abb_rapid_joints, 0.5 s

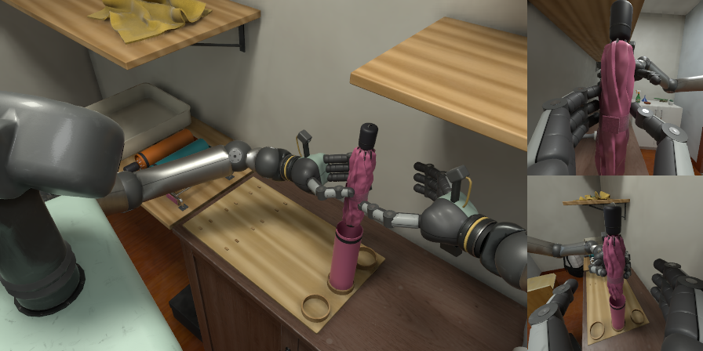R joints 69 45 -50 98 -49 31 155, 587 -23 392, 7 97 -24, 100 -6 4, 110, tips 0 -65 145, 23 63 147, 0 62 147, -23 62 147. L joints 30 42 -28 100 -29 37 145, 590 73 343, 22 -94 27, -97 -23 0, 40, tips 0 29 144, 23 -28 147, 0 -29 146, -23 -28 146. Torso joints 729. Base. Camera 94 -343 901, 42 63 -65, 82 -57 -2
T_ROB_R: MoveAbsJ [68.7,45.4,-50.5,97.9,-49.5,30.9,154.9], vmax, fine, tool0;
T_ROB_R: g_MoveTo 109.6;
T_ROB_R: Set_thumb [0.0,-65.1,145.2];
T_ROB_R: Set_index [23.0,63.0,147.2];
T_ROB_R: Set_middle [0.0,62.2,146.9];
T_ROB_R: Set_ring [-23.0,62.2,147.0];
T_ROB_L: MoveAbsJ [30.5,42.3,-28.0,100.3,-28.9,37.5,145.3], vmax, fine, tool0;
T_ROB_L: g_MoveTo 39.9;
T_ROB_L: Set_thumb [0.0,28.9,144.1];
T_ROB_L: Set_index [23.0,-28.3,146.6];
T_ROB_L: Set_middle [0.0,-28.7,146.3];
T_ROB_L: Set_ring [-23.0,-27.6,146.3];
Set_torso [728.7];
Set_base [0.0,0.0,0.0];

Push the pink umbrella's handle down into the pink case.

T_ROB_R: MoveAbsJ [68.8,43.8,-50.8,97.7,-49.3,29.4,155.1], vmax, fine, tool0;
T_ROB_R: g_MoveTo 104.5;
T_ROB_R: Set_thumb [0.0,-60.6,145.2];
T_ROB_R: Set_index [23.0,61.2,147.1];
T_ROB_R: Set_middle [0.0,59.7,146.9];
T_ROB_R: Set_ring [-23.0,59.7,147.0];
T_ROB_L: MoveAbsJ [30.3,42.2,-28.5,99.3,-28.9,38.3,144.4], vmax, fine, tool0;
T_ROB_L: g_MoveTo 25.3;
T_ROB_L: Set_thumb [0.0,3.9,135.1];
T_ROB_L: Set_index [23.0,-13.8,143.1];
T_ROB_L: Set_middle [0.0,-14.2,142.8];
T_ROB_L: Set_ring [-23.0,-13.6,142.8];
Set_base [0.1,0.0,0.0];
